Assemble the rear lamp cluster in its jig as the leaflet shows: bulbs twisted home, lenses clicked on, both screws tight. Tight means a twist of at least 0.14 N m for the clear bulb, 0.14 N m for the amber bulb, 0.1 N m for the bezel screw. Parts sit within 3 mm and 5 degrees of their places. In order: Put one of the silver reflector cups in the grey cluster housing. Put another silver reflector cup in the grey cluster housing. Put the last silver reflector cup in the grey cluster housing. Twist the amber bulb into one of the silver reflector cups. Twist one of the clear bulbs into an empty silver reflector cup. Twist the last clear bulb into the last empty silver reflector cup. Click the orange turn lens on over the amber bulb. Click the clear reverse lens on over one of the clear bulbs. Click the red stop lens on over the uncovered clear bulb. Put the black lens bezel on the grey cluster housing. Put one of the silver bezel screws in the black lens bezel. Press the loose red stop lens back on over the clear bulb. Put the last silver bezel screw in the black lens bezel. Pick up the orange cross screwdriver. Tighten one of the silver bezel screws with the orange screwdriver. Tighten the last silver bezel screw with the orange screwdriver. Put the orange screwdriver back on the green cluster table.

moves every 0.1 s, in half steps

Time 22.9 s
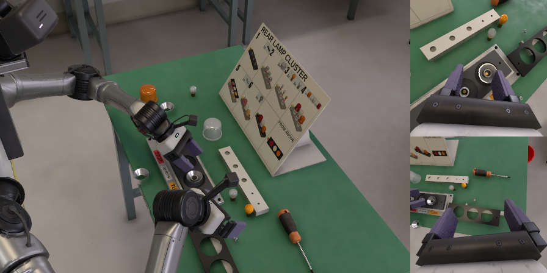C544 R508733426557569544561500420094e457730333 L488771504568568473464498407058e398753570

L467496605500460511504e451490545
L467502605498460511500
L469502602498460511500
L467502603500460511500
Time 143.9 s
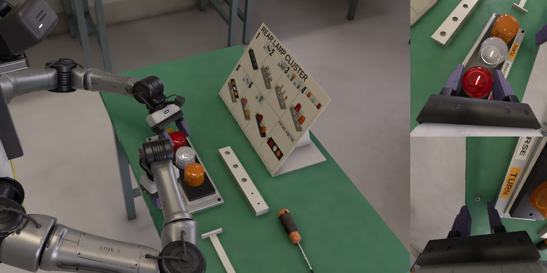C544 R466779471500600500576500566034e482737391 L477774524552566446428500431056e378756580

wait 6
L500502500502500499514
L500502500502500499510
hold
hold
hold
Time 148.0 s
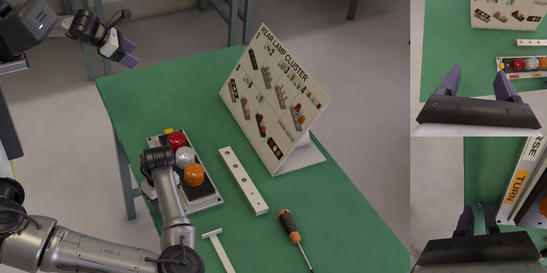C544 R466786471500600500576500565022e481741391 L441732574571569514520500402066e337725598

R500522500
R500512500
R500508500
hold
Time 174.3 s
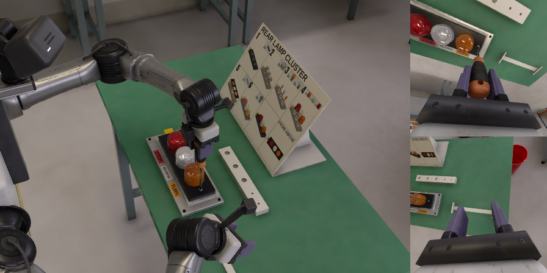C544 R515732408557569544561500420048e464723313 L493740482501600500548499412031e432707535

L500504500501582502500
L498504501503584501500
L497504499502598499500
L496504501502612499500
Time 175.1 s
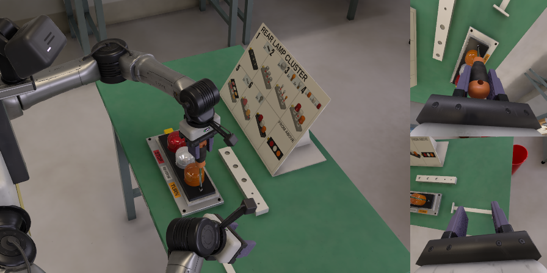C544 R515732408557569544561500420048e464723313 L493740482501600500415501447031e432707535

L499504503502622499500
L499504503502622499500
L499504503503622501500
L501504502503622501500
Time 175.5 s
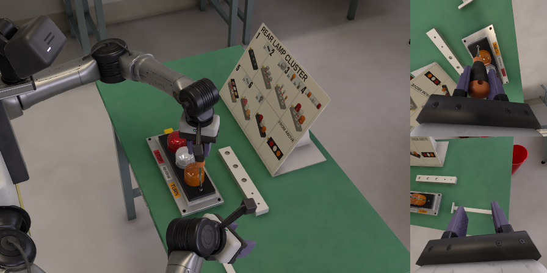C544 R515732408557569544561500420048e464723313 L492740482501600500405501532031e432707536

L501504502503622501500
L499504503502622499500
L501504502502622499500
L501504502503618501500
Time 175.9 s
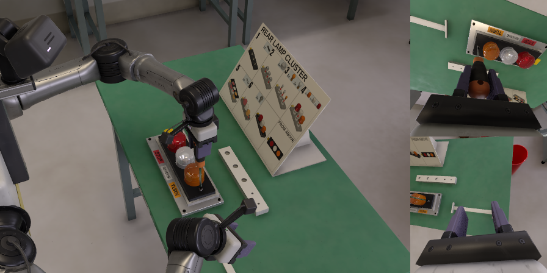C544 R515732408557569544561500420048e464723313 L493740482501600500464501593031e432707536

L501504502503600501500
L501504502502578499500
L501504502500552500500
L501504502500530500500
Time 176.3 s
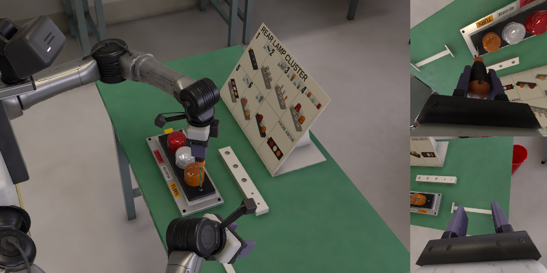C544 R515732408557569544561500420048e464723313 L493740483501600499522500598031e432707536

L500504500503514501500
L500504500503506501500
hold
hold
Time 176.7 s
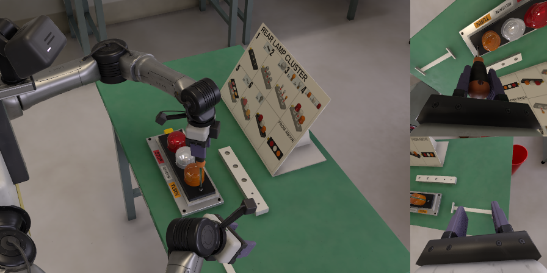C544 R515732408557569544561500420048e464723313 L493740482501600500528500596031e432707535

L498500501500496500500
L498496501500488500500
L498494501500470500500
L498496501501448502500
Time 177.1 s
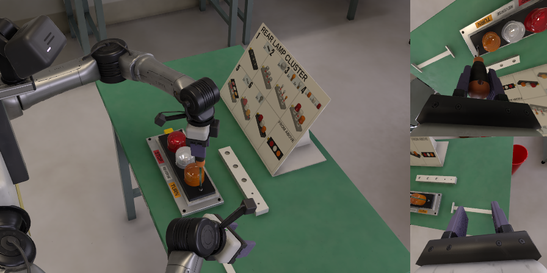C544 R515732408557569544561500420048e464723313 L493740483501600500518500598031e432707536

L500498500500420500500
L500500500500400500500
L498500501498390501500
L497500499498390501500
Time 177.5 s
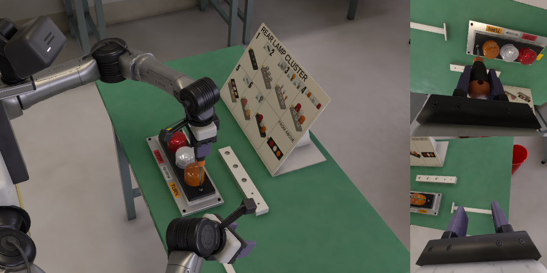C544 R515732408557569544561500420048e464723313 L493740483501600500452500588031e432707536

L499500498498390501500
L499500498500388500500
L499500498500388500500
L499498498500388500500
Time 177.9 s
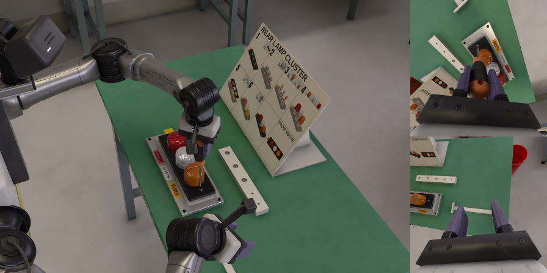C544 R515732408557569544561500420048e464723313 L492740482501600500403501526031e432706536

L500498500498388501500
L502500499498388501500
L502500499500388500500
L501500497500388500500
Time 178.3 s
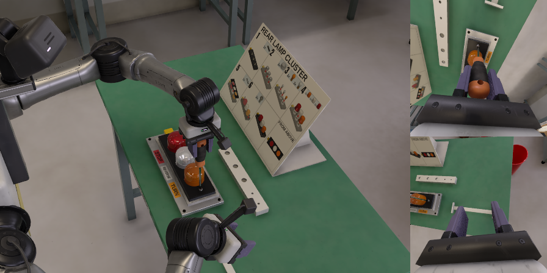C544 R515732408557569544561500420048e464723313 L493740482501600500415500447031e432706535

L501500497500388500500
L502500499500388500500
L502498499500388500500
L502498499500388500500
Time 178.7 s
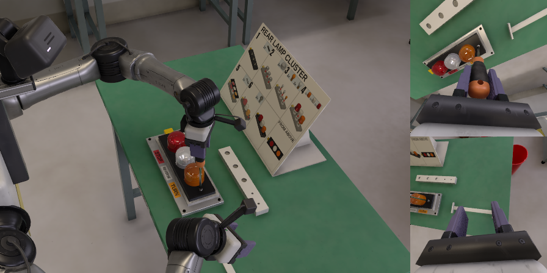C544 R515732408557569544561500420048e464723313 L493740482501600500481500402031e432706535

L502500499498388501500
L501500502498388501500
L501500502500388500500
L501498502500388500500
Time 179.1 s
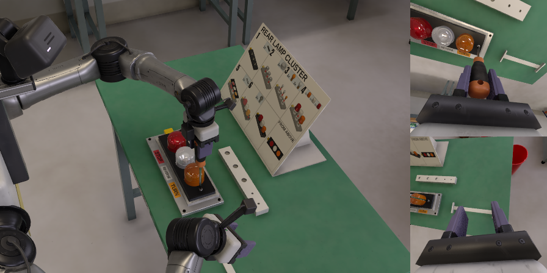C544 R515732408557569544561500420048e464723313 L493740482501600500559500419031e432705535

L500500500500388500500
L501500502500392500500
L501500502500408500500
L501500502498430501500
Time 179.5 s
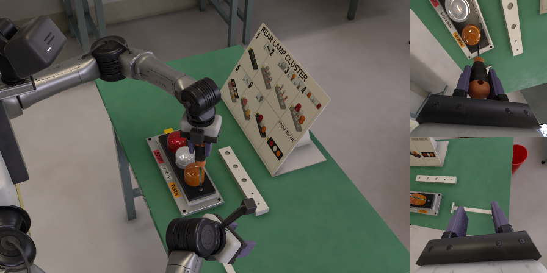C544 R515732408557569544561500420048e464723313 L493740482501600500598499482031e432705535

L500500500498454501500
L500500500500474500500
L500498500500488500500
L500498500500494500500
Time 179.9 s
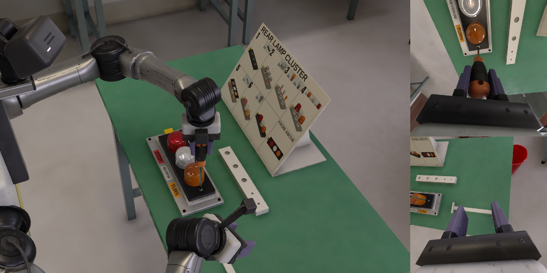C544 R515732408557569544561500420048e464723313 L493740482501600500600499505031e432705535

hold
hold
hold
L502500499
L502506499
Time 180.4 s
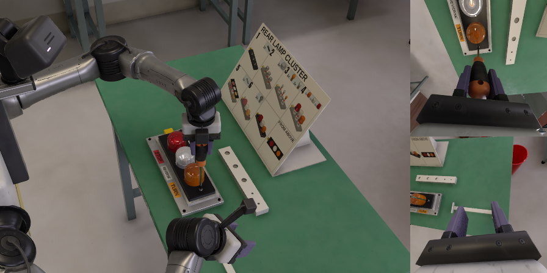C544 R515732408557569544561500420048e464723313 L493740482501600500600499507031e432705535

L502510499500502500500
L500508500500514500500
L499508498500530500500
L499506498501542497500
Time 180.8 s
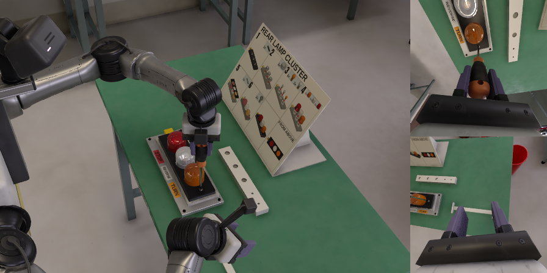C544 R515732408557569544561500420048e464723313 L494740482500600500600500492031e432705535

L499506498501552497500
L500506500500566500500
L500506500500578500500
L498506501500594500500
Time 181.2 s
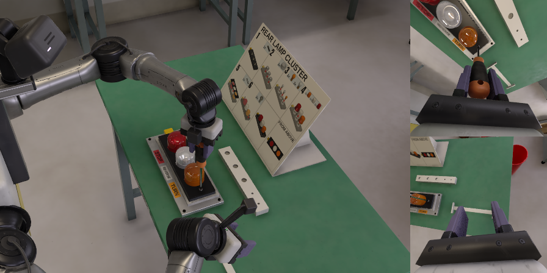C544 R516732408557569544561500420048e464723313 L494740482500600500584500445031e432705535

L497506499501608497500
L497506499502616499500
L498506501502616499500
L498506501500616500500
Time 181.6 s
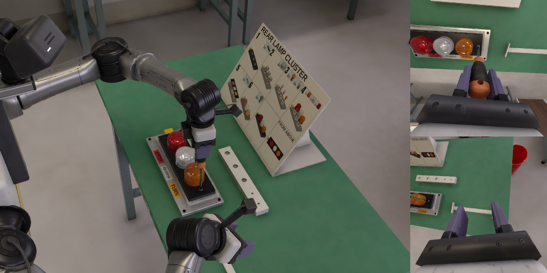C544 R515732408557569544561500420048e464723313 L493740482501600500517499401031e432706535

L498506501500616500500
L498506501502616499500
L498506501502616499500
L498506501502618499500
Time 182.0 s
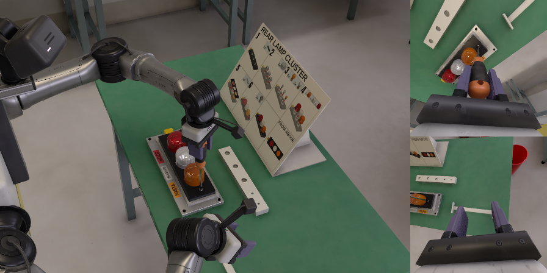C544 R515732408557569544561500420048e464723313 L493740482501600500437500422031e432706535

L499506503502616499500
L501506502502616499500
L501506502502616499500
L501506502502616499500
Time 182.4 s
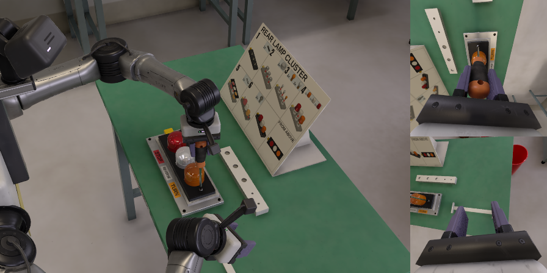C544 R515732408557569544561500420048e464723313 L493740482500600500400500495031e432706535

L501506502502616499500
L501506502500616500500
L501506502500616500500
L501506502501618497500
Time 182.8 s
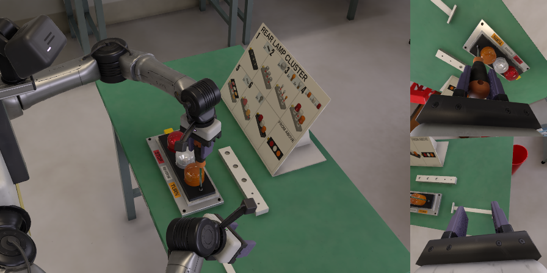C544 R515732408557569544561500420048e464723313 L493740482500600500429500571031e432707535

L500506500501618497500
L500506500502616499500
L502506499502612499500
L503506501500594500500
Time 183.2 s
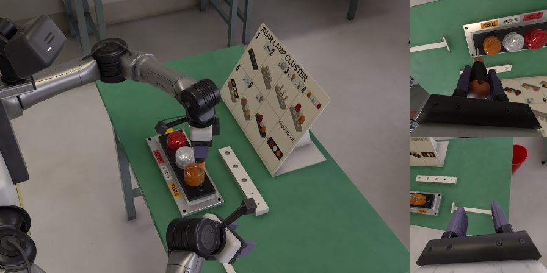C544 R515732408557569544561500420048e464723313 L493740482500600500503500600031e432707535

L500504500500572500500
L500500500
L500496500500504500500
L500494500500474500500
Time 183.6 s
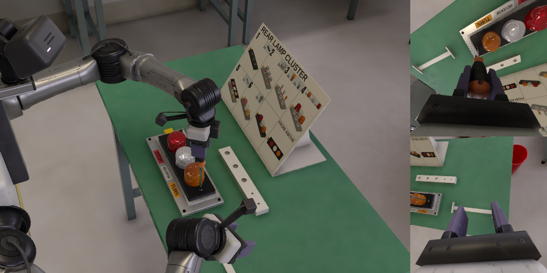C544 R515732408557569544561500420048e464723313 L493740482500600500522500598031e432707535

L500496500500448500500
L500498500500420500500
L498500501500400500500
L497500499498392501500
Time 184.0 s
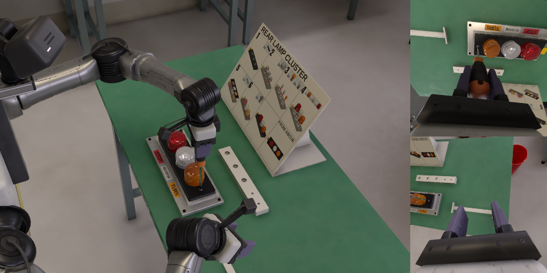C544 R515732408557569544561500420048e464723313 L493740482500600500462500592031e432706535

L500500500497390499500
L500498500500388500500
L500498500500388500500
L499500498498388501500
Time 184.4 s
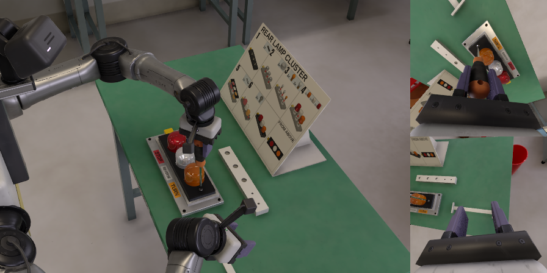C544 R515732408557569544561500420048e464723313 L493740482501600500407501536031e432706535

L499500498498388501500
L500500500500388500500
L502498499500388500500
L501500497500388500500
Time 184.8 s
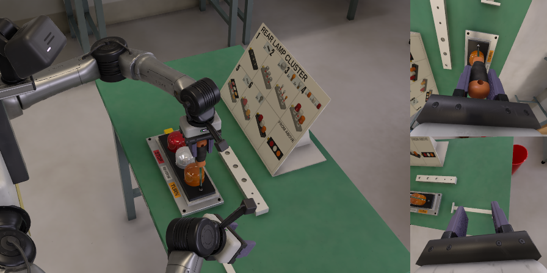C544 R515732408557569544561500420048e464723313 L493740482501600500410500456031e432706535

L499500498500388500500
L500500500500388500500
L500498500497388499500
L502500499498388501500
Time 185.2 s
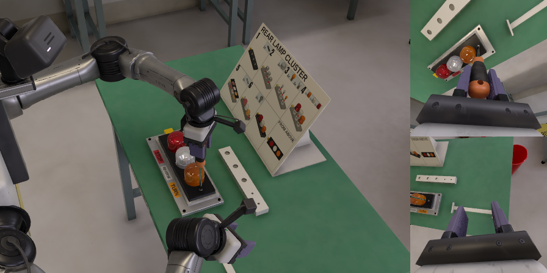C544 R515732408557569544561500420048e464723313 L493740482501600499471500404031e432705535

L502500499500388500500
L503500501500388500500
L500498500500388500500
L501500502498388501500
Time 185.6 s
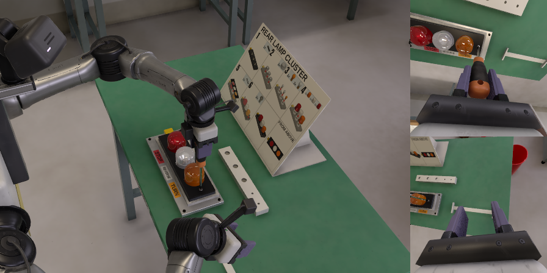C544 R515732408557569544561500420048e464723313 L493740482501600500550500413031e432705535

L500500500498388501500
L501500502498388501500
L500500500500392500500
L501500502500408500500e502506499
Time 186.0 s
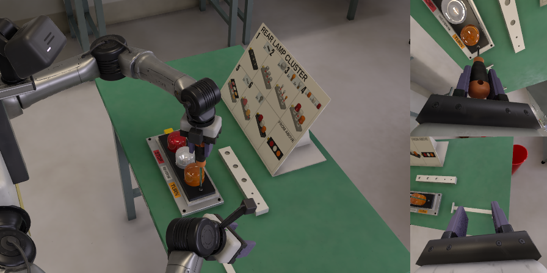C544 R515732408557569544561500420048e464723313 L493740482501600500597499475031e432704535

L500498500500430500500
L500500500498454501500
L500500500500474500500
R500500500 L500500500500488500500
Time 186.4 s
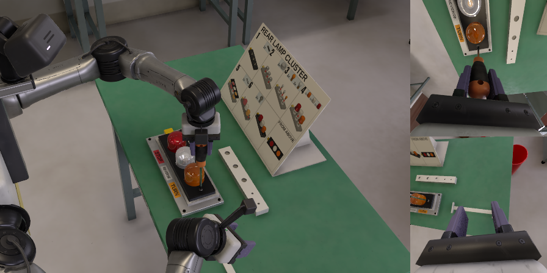C544 R515732408557569544561500420048e464722313 L493740482501600500600499505031e432705535

L500498500500494500500
hold
hold
hold
L500506500
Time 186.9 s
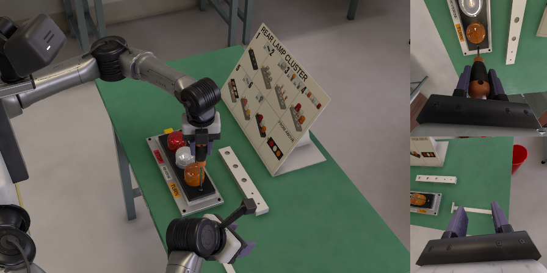C544 R515732408557569544561500420048e464722313 L493740482501600500600499506031e432705535

L500510500500502500500
L500508500500514500500
L500506500500530500500
L500506500500542500500
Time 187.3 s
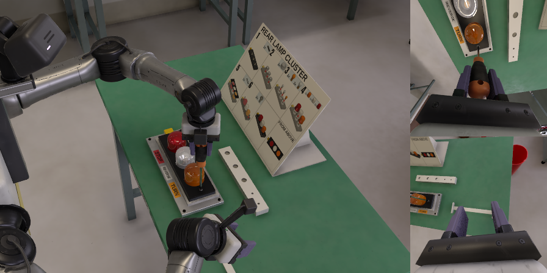C544 R515732408557569544561500420048e464722313 L493740482501600499600499492031e432705535

L499506498502552499500
L499506498502566499500
L499506498502578499500
L498506501500594500500
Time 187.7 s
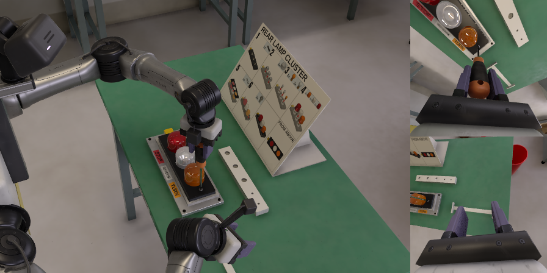C544 R515732408557569544561500420048e464722313 L493740482501600500584499445031e432705535

R500500500 L498506501500608500500
L498506501502614499500
L497506499502616499500
L498506501502616499500
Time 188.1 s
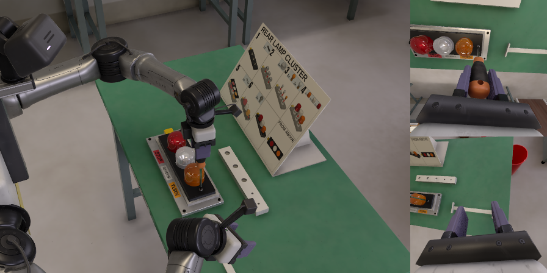C544 R516732408557569544561500420048e464722313 L493740482501600500516500401031e432706535

L498506501502618499500
L498506501502616499500
L498506501502616499500
L501506502502616499500
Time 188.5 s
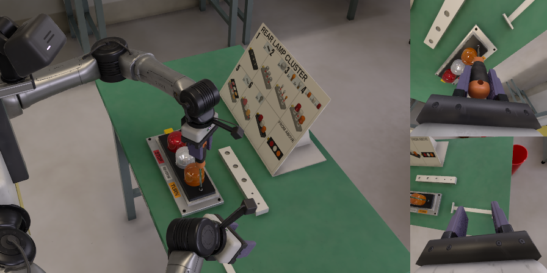C544 R515732408557569544561500420048e464722313 L493740482501600500437500422031e432706536

L501506502502616499500
L501506502502616499500
L501506502502616499500
L501506502502616499500
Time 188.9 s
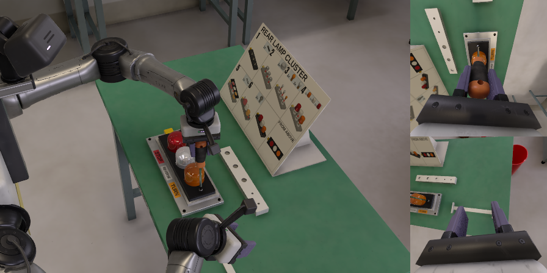C544 R515732408557569544561500420048e464722313 L493741482501600500400501495031e432706536

L501506502502616499500
L501506502502616499500
L501506502500616500500
L501506502500616500500
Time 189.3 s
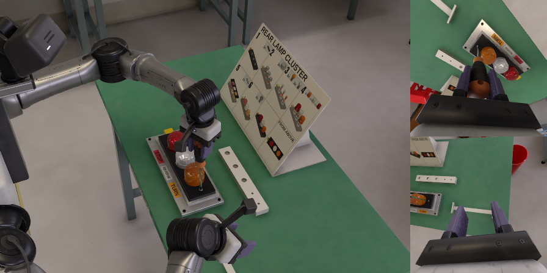C544 R516732408557569544561500420048e464722313 L493741482500600500429501571031e432706536

L500506500502616499500
L500506500502618499500
L500506500502614499500
L500506500500596500500
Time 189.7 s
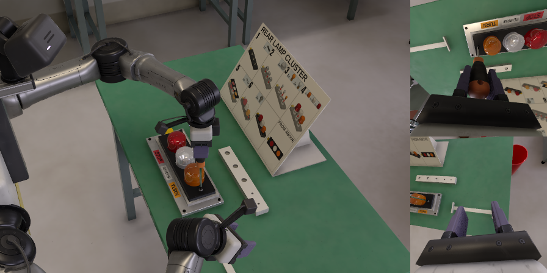C544 R516732408557569544561500420048e464722313 L493741482501600500503500600031e432706536

L500504500500570500500
L500500500500536500500
L500496500500504500500
L500494500500474500500
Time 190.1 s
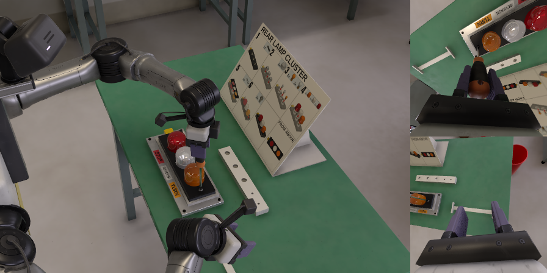C544 R515732408557569544561500420048e464722313 L493740482501600500522500598031e432706536

L500496500500448500500
L500498500498420501500
L498500501498400501500
L498500501498390501500
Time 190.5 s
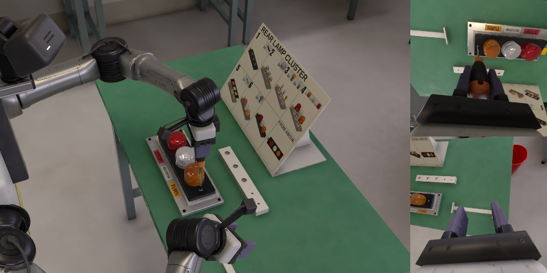C544 R515732408557569544561500420048e464722313 L493740482501600500462501592031e432706536

L500500500500388500500
L500500500500388500500
L499500498500388500500
L499498498498390501500
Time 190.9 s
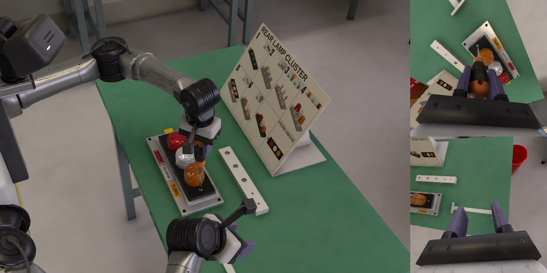C544 R515732408557569544561500420048e464722313 L493740482501600500406501535031e432706536

L500498500498390501500
L502500499500388500500
L502500499500388500500
L499500498500388500500
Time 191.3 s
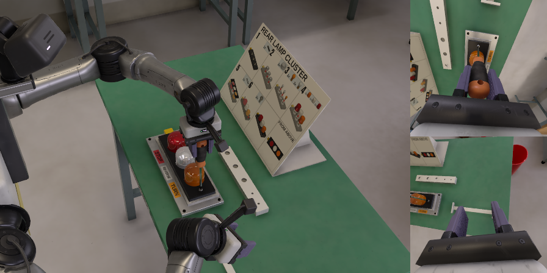C544 R515732408557569544561500420048e464722313 L493740482501600500410500456031e432705535

L500500500500388500500
L500500500500388500500
L502498499498388501500
L500498500500388500500
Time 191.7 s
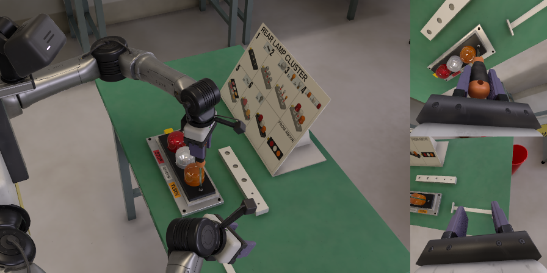C544 R515732408557569544561500420048e464722313 L493740482500600500471500404031e432705535

L500500500500388500500
L500500500500388500500
L502500499498388501500
L503500501500388500500
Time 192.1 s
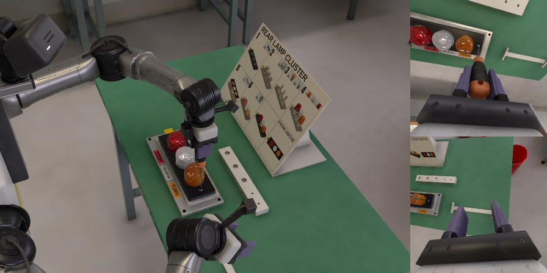C544 R515732408557569544561500420048e464722313 L493740482501600500550499413031e432705535

L500500500500388500500
L500498500500388500500
L501498502498392501500
L501500502498408501500
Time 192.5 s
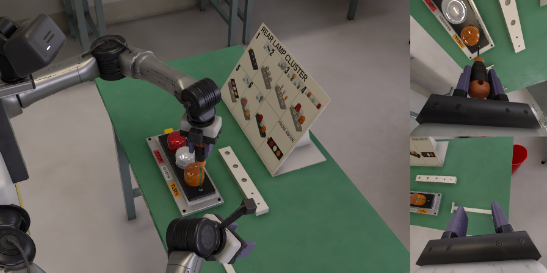C544 R515732408557569544561500420048e464722313 L493740482501600500597499475031e432704535

L500500500500430500500
L500500500500454500500
L500500500500474500500
L500500500500488500500
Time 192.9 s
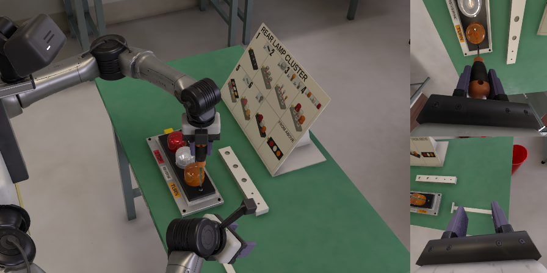C544 R515732408557569544561500420048e464722313 L493740482501600500600499505031e432704535

hold
L500498500500498500500
hold
hold
L500500500
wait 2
L502500499
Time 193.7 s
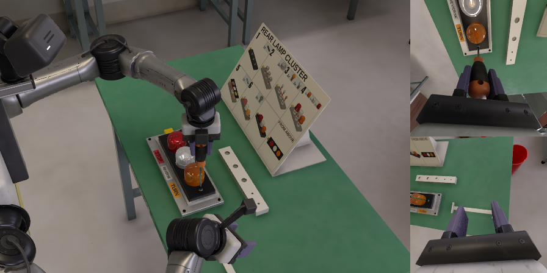C544 R515732408557569544561500420048e464722313 L493740482501600500600499506031e432704535

L502506499
L500510500500502500500
L500508500500514500500
L500506500500530500500
